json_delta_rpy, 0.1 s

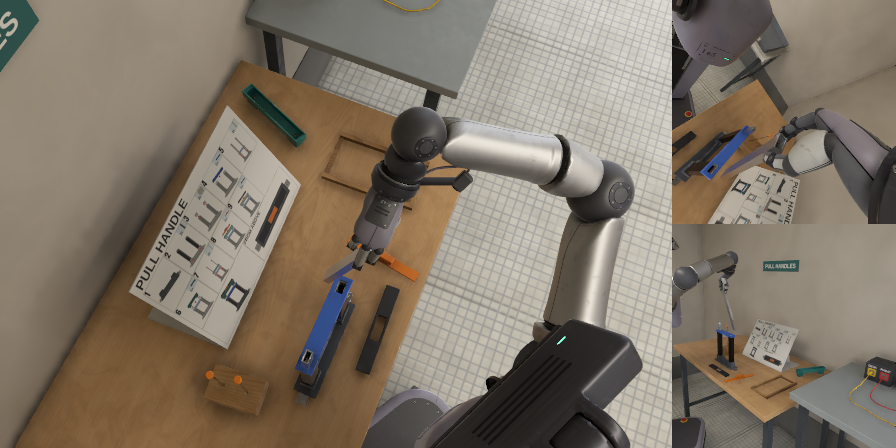R 379 -48 488, 11 9 -99, -49 87 2, 24, tips 16 23 104, 18 54 105, 6 65 105, -8 34 56. Base. Camera 166 187 1349, 29 -23 -93, -60 -80 1

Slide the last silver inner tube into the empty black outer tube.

{"arm": {"grip": 0.11}}
